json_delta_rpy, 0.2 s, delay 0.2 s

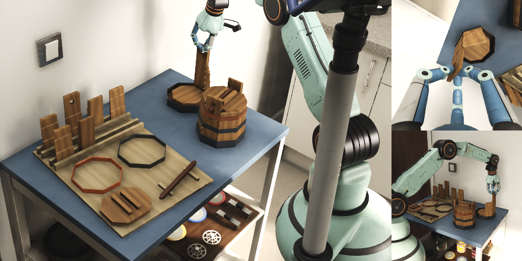R 626 -265 199, 23 -4 -97, 5 100 -3, 4, tips 0 -14 146, 6 5 143, -5 5 143. Base. Camera -324 1044 1079, 47 -64 -61, -77 -63 7

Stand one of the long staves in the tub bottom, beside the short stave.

{"arm": {"position": {"x": -0.1, "y": 0.2, "z": -9.1}, "grip": 0.00}}
